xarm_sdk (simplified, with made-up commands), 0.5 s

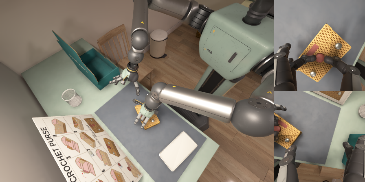R 608 -167 156, 35 2 -94, 58 -79 20, 126, tips 0 -76 145, 23 102 130, 0 74 147, -23 102 130. L 575 -1 56, 8 -16 -98, -87 -50 1, 18, tips 0 21 129, 23 -83 143, 0 -15 131, -23 -83 143. Base. Camera 715 236 801, -20 -47 -86, -87 48 -6
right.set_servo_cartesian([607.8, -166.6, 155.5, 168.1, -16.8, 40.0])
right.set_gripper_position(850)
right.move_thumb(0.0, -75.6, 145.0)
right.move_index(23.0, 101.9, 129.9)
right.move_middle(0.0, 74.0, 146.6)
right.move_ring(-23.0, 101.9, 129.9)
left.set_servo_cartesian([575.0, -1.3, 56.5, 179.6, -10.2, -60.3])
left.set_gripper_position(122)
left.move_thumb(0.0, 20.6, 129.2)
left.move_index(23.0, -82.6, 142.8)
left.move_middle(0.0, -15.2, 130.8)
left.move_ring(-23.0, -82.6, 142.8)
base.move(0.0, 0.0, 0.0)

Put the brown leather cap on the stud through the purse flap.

right.set_servo_cartesian([607.7, -166.4, 155.5, 168.1, -16.7, 40.0])
right.move_thumb(0.0, -76.7, 144.9)
right.move_index(23.0, 103.1, 128.6)
right.move_middle(0.0, 73.7, 146.4)
right.move_ring(-23.0, 103.1, 128.6)
left.set_servo_cartesian([574.9, -1.0, 60.1, 179.6, -10.3, -60.3])
left.set_gripper_position(135)
left.move_thumb(0.0, 21.6, 129.2)
left.move_index(23.0, -82.3, 142.9)
left.move_middle(0.0, -16.2, 130.8)
left.move_ring(-23.0, -82.3, 142.9)
base.move(0.0, 0.1, 0.0)
